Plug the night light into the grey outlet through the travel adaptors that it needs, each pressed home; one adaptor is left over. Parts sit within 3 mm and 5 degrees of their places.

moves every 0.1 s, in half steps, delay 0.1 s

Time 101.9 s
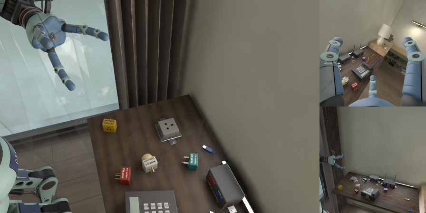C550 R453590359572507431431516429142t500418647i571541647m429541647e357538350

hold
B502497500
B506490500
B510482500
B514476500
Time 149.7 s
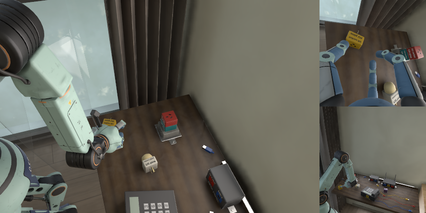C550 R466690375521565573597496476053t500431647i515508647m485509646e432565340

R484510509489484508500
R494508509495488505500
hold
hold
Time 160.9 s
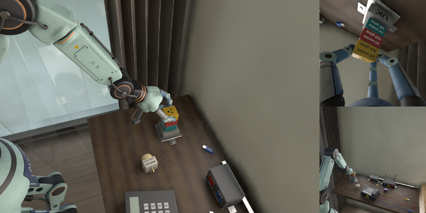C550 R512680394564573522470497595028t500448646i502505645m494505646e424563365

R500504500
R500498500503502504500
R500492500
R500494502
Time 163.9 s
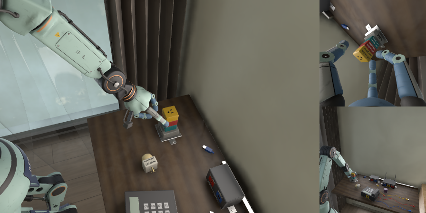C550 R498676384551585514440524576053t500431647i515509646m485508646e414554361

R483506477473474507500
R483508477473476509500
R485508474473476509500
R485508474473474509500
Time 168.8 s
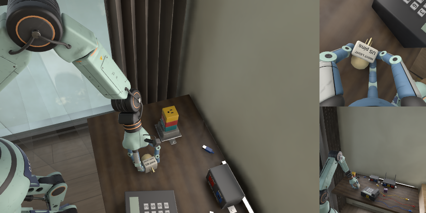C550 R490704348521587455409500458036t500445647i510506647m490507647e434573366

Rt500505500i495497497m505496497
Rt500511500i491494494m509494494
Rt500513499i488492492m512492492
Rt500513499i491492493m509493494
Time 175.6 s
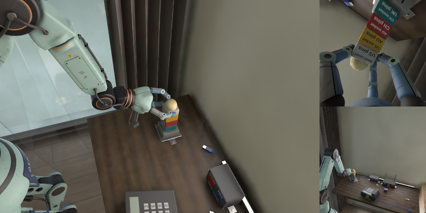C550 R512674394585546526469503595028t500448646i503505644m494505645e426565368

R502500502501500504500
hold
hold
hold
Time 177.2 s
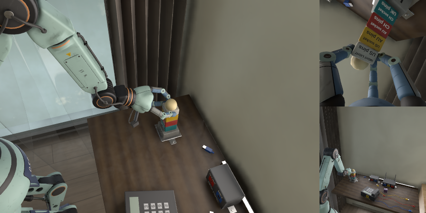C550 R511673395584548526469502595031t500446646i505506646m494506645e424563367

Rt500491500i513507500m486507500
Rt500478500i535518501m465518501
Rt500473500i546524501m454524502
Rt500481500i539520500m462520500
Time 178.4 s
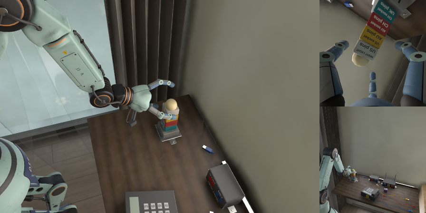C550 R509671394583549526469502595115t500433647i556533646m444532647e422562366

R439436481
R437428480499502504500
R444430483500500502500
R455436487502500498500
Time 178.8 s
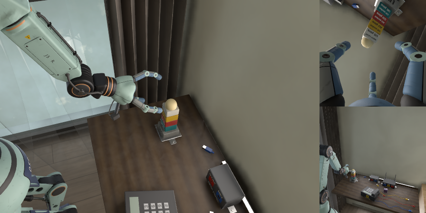C550 R496656390582551525470502595114t500435647i556533646m443532647e406549360

R469450490501500496500
R483464495501500496500
R493478497502500498500
hold
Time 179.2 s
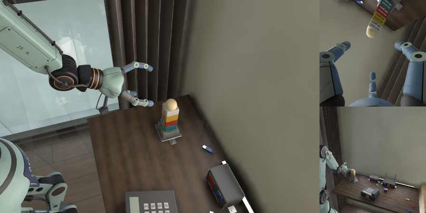C550 R490646388584548526470502595114t500435647i556533646m443532647e392543355

hold
hold
hold
hold
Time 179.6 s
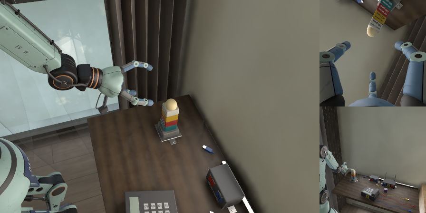C550 R490645388584548526470502595114t500435647i556533646m443532647e391543354

hold
hold
hold
hold
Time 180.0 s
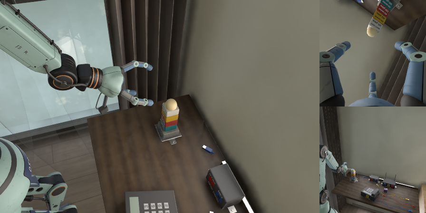C550 R490645388584548526470502595114t500435647i556533646m443532647e391543354

done
